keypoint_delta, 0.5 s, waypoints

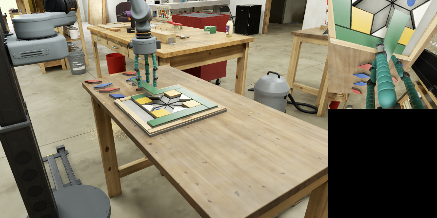R -90 378 1080, 0 100 0, 1 0 -100, 62. Base. Camera 451, -2 43 90, 100 4 0

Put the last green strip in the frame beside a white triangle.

R480500385498500493498500503 B500500500
